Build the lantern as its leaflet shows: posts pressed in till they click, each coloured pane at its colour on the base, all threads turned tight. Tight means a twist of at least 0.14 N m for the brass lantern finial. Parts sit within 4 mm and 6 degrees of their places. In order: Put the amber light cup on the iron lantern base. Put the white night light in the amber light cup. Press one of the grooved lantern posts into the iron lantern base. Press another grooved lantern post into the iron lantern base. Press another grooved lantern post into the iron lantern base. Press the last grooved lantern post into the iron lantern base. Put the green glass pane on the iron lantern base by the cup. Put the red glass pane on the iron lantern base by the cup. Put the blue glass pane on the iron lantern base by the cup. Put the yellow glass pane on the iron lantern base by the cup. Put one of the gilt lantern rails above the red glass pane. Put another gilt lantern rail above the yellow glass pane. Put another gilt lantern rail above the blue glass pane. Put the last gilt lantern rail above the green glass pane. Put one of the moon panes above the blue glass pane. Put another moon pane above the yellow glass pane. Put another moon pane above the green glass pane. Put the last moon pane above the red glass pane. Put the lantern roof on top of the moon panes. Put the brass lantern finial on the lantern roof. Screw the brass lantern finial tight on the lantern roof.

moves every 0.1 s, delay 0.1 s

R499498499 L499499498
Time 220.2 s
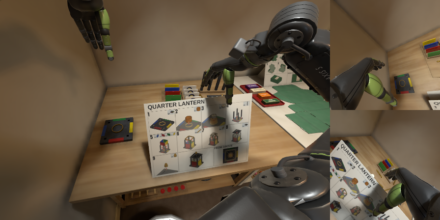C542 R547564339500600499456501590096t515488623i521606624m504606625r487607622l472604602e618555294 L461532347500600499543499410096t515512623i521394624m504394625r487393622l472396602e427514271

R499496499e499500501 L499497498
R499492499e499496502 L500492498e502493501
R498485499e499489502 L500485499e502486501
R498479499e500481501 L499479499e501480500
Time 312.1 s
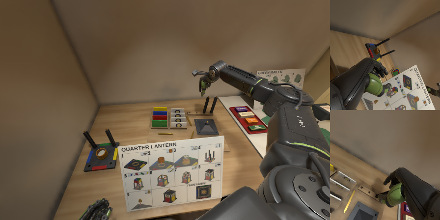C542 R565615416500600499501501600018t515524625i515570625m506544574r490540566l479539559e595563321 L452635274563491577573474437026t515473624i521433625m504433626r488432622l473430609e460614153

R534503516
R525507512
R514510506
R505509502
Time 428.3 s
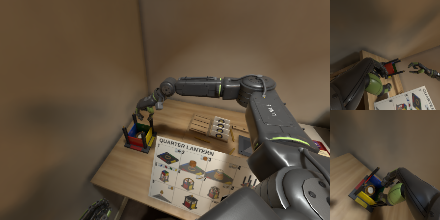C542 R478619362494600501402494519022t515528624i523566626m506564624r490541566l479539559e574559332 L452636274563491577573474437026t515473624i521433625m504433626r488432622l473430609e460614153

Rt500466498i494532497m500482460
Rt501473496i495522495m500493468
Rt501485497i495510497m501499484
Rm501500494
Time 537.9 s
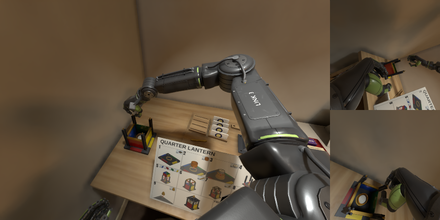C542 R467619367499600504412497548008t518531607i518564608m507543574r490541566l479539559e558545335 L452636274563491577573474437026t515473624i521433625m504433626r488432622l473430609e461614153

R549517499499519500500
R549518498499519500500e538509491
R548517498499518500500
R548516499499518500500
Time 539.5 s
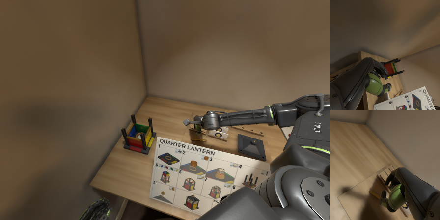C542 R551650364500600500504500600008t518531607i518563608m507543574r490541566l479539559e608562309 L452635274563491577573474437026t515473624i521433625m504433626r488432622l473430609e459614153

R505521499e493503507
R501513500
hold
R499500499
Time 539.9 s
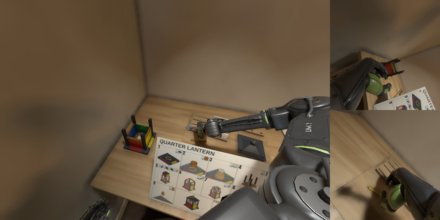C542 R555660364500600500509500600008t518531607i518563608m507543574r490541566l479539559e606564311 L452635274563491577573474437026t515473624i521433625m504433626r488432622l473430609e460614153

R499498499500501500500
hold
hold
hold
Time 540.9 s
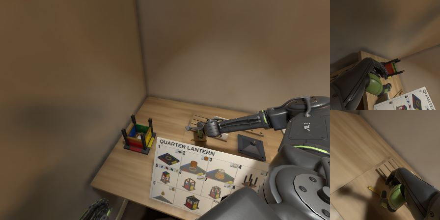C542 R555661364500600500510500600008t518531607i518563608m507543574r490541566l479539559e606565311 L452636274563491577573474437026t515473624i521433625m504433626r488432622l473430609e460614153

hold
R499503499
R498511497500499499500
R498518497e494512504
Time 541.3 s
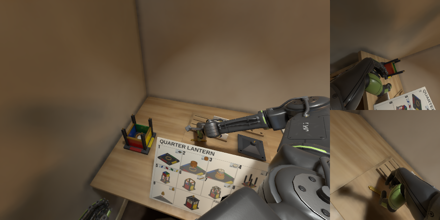C542 R554662364500600500510500600008t518531607i518563608m507543574r490541566l479539559e606565312 L452636274563491577573474437026t515473624i521433625m504433626r488432622l473430609e460614153

R498522498e494513504
R499521499e492510506
R499517500
R499511499
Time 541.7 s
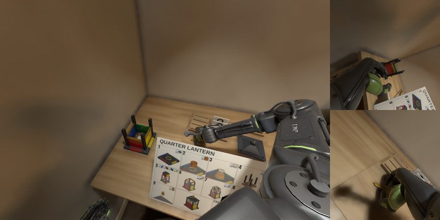C542 R554670363501600500509500600008t518531607i518563608m507543574r490541566l479539559e602570314 L452636274563491577573474437026t515473624i521433625m504433626r488432622l473430609e460614153

R499504499
hold
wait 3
Rt500505500i501495500
hold
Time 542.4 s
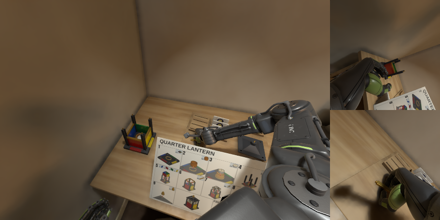C542 R554673363501600500509500600008t518531607i518563608m507543574r490541566l479539559e601571315 L452636274563491577573474437026t515473624i521433625m504433626r488432622l473430609e460614153

Ri501495500
Ri500495500
Ri500495500
Rt500498499i500499499
Rt500501498i500498498m500500498r500500498l500500499
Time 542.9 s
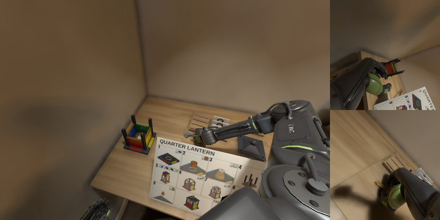C542 R554673363501600500509500600000t518535607i518557609m507543574r490541566l479539559e601571315 L452636274563491577573474437026t515473624i521433625m504433626r488432622l473430609e460614153

Rt501503497i501497497m500500497r500500497l501500497
R499495500m500500497
R499486500t501504499i501496499m500500497r500500497l501501497
R497475501t500504499m500500497r500500497l501501497
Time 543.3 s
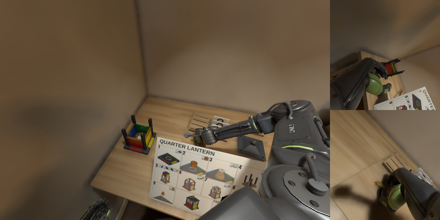C542 R554673363501600500509500600000t518535605i519556607m507543572r490541564l479539557e601571315 L452636274563491577573474437026t515473624i521433625m504433626r488432622l473430609e460614153

R494466501m500500497
R485462502500501500500i501495498m500500497r500500497l500500498
R471464504500502500500m500500497l500500498
R459467507500502500500e480492519
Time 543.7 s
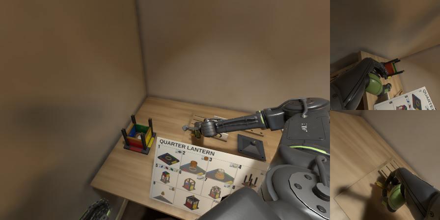C542 R549658364500600500510500599000t518535606i519556608m507543568r490541560l479540554e605566312 L452635274563491577573474437026t515473624i521433625m504433626r488432622l473430609e460614153

R453471508500502500500i500495498m500500497r500501497l500501498
R451473509500503500500
R452474508499503500500
R453474507499503500500m500501498r499501499l500501499
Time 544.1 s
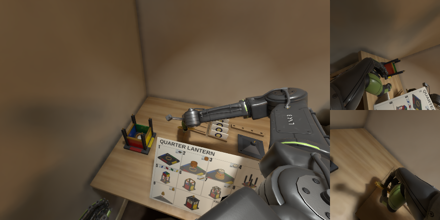C542 R530645368500600500514500599000t518535606i519556608m507543565r490541557l479541552e595564321 L452636274563491577573474437026t515473624i521433625m504433626r488432622l473430609e460614153

R452474507500503500500e461491521
R451474507500503500500
R452473508500503499500
R452474508500503499500
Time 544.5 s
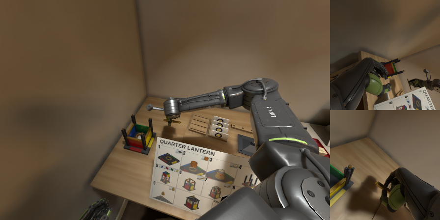C542 R509634371500600499519501598000t518535606i519556608m507544563r490542556l478541551e578561331 L452636274563491577573474437026t515473624i521433625m504433626r488432622l473430609e460614153

R451474507501502500500
R453474507501502500500e455490507
R453473507500503500500e455487504
R452478507500503500500
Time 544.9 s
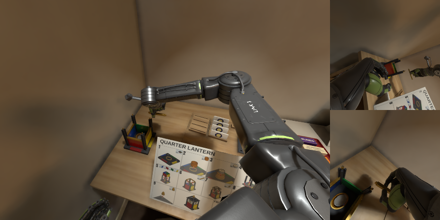C542 R488623375501600500522500597000t518535606i519556608m507544563r490542556l478541551e558557336 L452636274563491577573474437026t515473624i521433625m504433626r488432622l473430609e461614153

R451487507501503500500
R460503506501503500500
R474519504
R487526502
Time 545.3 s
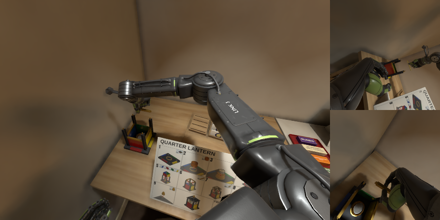C542 R470621379501600500527500596000t518535606i519556608m507544563r490542556l478541551e538557336 L452636274563491577573474437026t515473624i521433625m504433626r488432622l473430609e461614153

R496521501500500501500
R501513500
hold
R501500499
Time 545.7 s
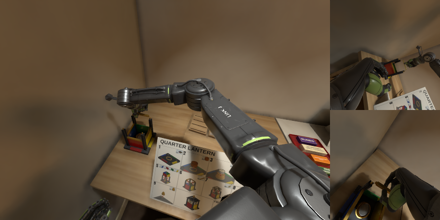C542 R467630379501600499527500596000t518535606i519556608m507544563r490542556l478541551e533563334 L452636274563491577573474437026t515473624i521433625m504433626r488432622l473430609e461614153

hold
hold
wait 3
R502498499e502495500
R503498498
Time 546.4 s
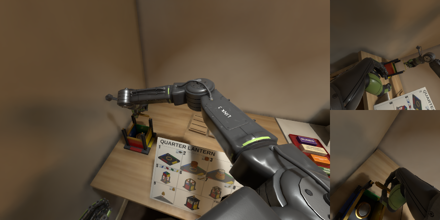C542 R467630379501600500527500596000t518535606i519556608m507544563r490542556l478541551e533563335 L452636274563491577573474437026t515473624i521433625m504433626r488432622l473430609e461614153

Rt500504499i501495497m500501500r500501499
R501500499
hold
hold
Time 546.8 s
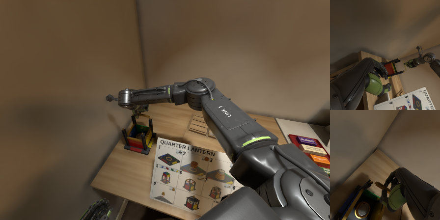C542 R468630379501600500527500596001t517534606i519555608m507545563r490543556l478542551e533562335 L452636274563491577573474437026t515473624i521433625m504433626r488432622l473430609e461614153

R499499499501501498500
R499500499503502496500
R499502499503502495500
R500503500503502496500
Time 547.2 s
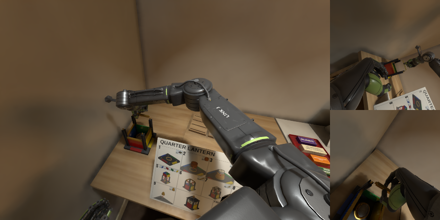C542 R468631379505600502529497596001t517535606i519555608m507545563r490543556l478542551e531563334 L452636274563491577573474437026t515473624i521433625m504433626r488432622l473430609e461614153

R500506500502501497500
R501508499
R501505499
hold
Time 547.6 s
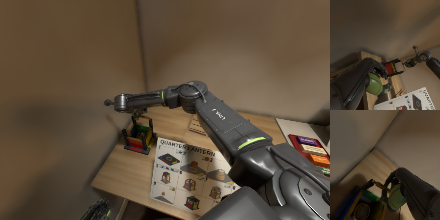C542 R468634379508600504530494595001t517535606i519555608m507545563r490543556l478542551e528564333 L452636274563491577573474437026t515473624i521433625m504433626r488432622l473430609e461614153

hold
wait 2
R501499500499501501500
R501500500498502501500
R500501500
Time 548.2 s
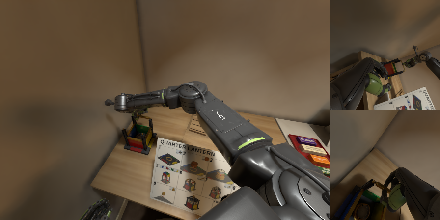C542 R467634379508600503530494595001t517535606i519555608m507545563r490543556l478542551e528565333 L452636274563491577573474437026t515473624i521433625m504433626r488432622l473430609e461614153

R500503499
R500504499
R501503499
R501501499
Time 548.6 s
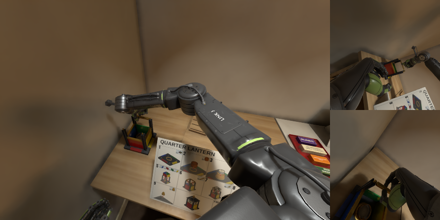C542 R467636380508600502531496595001t517535606i519555608m507545563r490543556l478542551e527566333 L452636274563491577573474437026t515473624i521433625m504433626r488432622l473430609e461614153

hold
hold
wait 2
R500506499
R500514499
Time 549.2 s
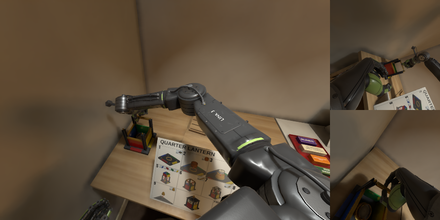C542 R467636379508600502531496595001t517535606i519555608m507545563r490543556l478542551e527566333 L452636274563491577573474437026t515473624i521433625m504433626r488432622l473430609e461614153

R501522500
R501525500
R501524499
R501519499e495509497
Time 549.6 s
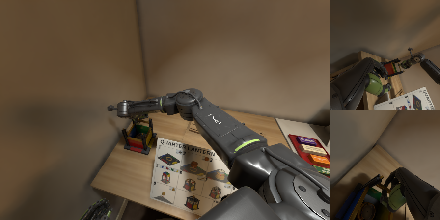C542 R467645380508600502531496595001t517534606i519555608m507545563r490543556l478542551e525572332 L452636274563491577573474437026t515473624i521433625m504433626r488432622l473430609e461614153

R500513499
R500509499
R501505499
hold
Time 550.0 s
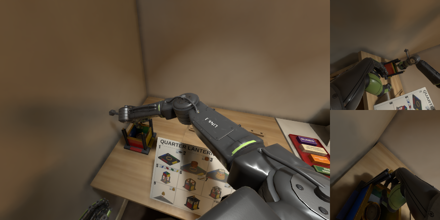C542 R467652380507600502531496595001t517534607i519555608m507545563r490543556l478542551e523575330 L452636274563491577573474437026t515473624i521433625m504433626r488432622l473430609e461614153

hold
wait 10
Rt501504499i501495497
Rt501502499i501498498
Rt500499500i500501500
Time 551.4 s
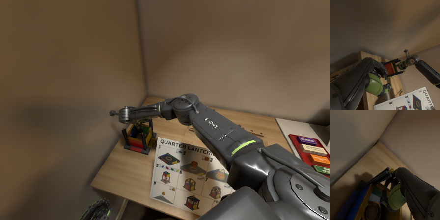C542 R467652380507600502531496595001t517534607i519555608m507545563r490543556l478542551e523575330 L452636274563491577573474437026t515473624i521433625m504433626r488432622l473430609e461614153

Rt500497500i500502500
Rt500495501i499504500
Rt500494501i499508500m500499503r500499502l500499502
Rt500498500i499506500m500499506r500499504l500499503
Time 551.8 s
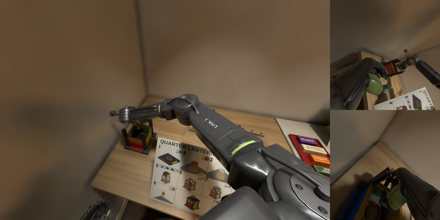C542 R468652379507600502531496595006t518531607i518559608m507545563r490543556l478541551e523575330 L452636274563491577573474437026t515473624i521433625m504433626r488432622l473430609e461614153

Rt500501499r500497505l501497504
Rm499500506r500499506l501499505
R500494500m499500505r500500504
R500487500m500499505r500501504l500500503
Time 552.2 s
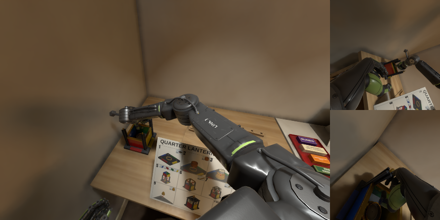C542 R467652379508600502531496595009t518530606i518564608m506544570r490540562l479539556e523575330 L452636274563491577573474437026t515473624i521433625m504433626r488432622l473430609e461614153

R501479499r500500502
R501472499r500500502l500500502
R501464499r500499501
R501460499e507474505
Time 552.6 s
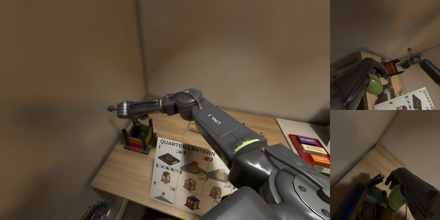C542 R467642380507600502531496595008t518531606i518564608m507543574r490541565l478539559e525571332 L452636274563491577573474437026t515473624i521433625m504433626r488432622l473430609e461614153

R500461499
R500466499
R501474499
R501481499
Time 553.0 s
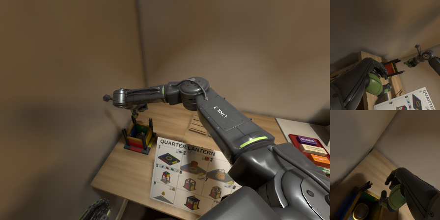C542 R467627380507600502531496595008t518531606i518564608m507543574r490540566l478539559e528561334 L452636274563491577573474437026t515473624i521433625m504433626r488432622l473430609e461614153

R501488500
hold
hold
hold
B500500495
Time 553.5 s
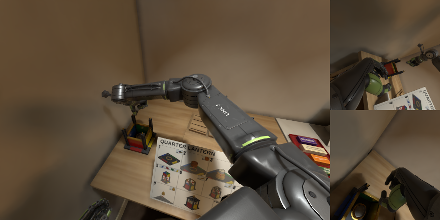C542 R467623380508600502531496595008t518531606i518564608m507543574r490540566l478539559e529559334 L452636274563491577573474437026t515473624i521433625m504433626r488432622l473430609e461614153

B501501481
B502503464
B503504450
B503505440
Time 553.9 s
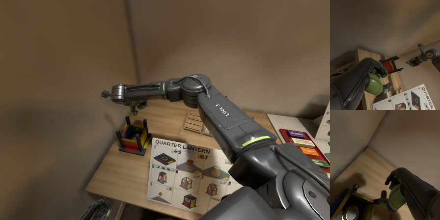C542 R467623380508600502531496595008t518531606i518564608m507543574r490540566l478539559e527559334 L452636274563491577573474437026t515473624i521433625m504433626r488432622l473430609e462614152

B503505437
B503504440
B503504448
B503503461
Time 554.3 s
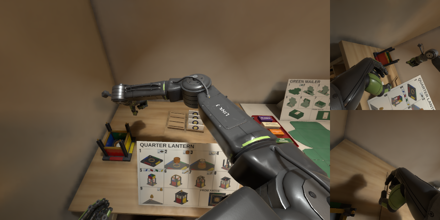C542 R468623380508600502531496595008t518531606i518564608m507543574r490540566l478539559e527559334 L452636274563491577573474437026t515473624i521433625m504433626r488432622l473430609e463614152

B501502479
hold
hold
hold
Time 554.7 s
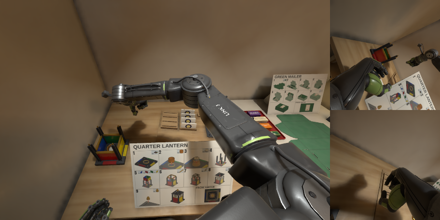C542 R467623379507600502531496595008t518531606i518564608m507543574r490540566l478539559e529559334 L452636274563491577573474437026t515473624i521433625m504433626r488432622l473430609e461614153

hold
hold
hold
hold
